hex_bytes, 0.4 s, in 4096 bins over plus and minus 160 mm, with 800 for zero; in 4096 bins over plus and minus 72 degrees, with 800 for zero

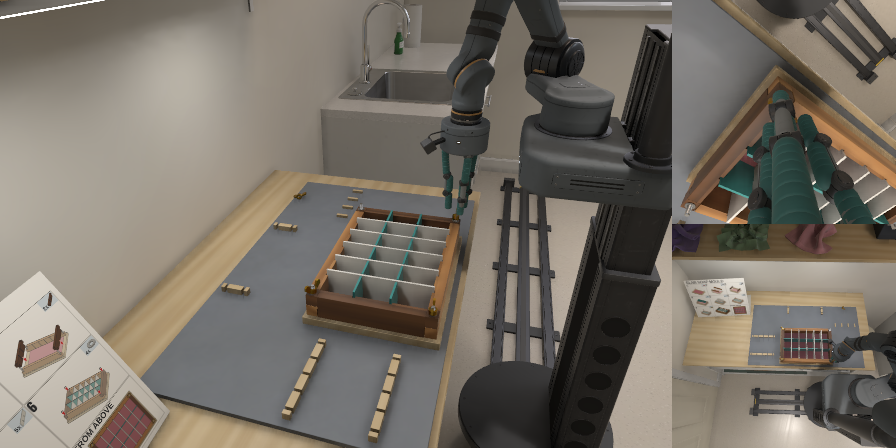R 261 548 1013, 0 100 0, 90 0 -44, 27. Base. Camera 671, -2 50 86, 100 3 0

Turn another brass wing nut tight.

7AA8C480380180178AFFF800800800
